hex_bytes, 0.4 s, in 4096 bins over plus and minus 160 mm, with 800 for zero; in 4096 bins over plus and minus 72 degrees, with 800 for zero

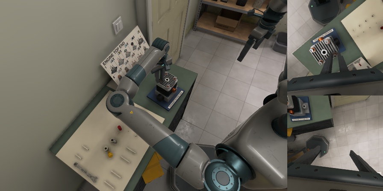R 525 661 648, 0 100 0, 79 0 62, 128. L 46 798 593, 0 100 0, -87 0 -50, 21. Base. Camera 988, -6 86 52, 100 6 0

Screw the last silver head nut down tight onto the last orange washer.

8008008008008008000007F38027FF8008022D5D5B800800800
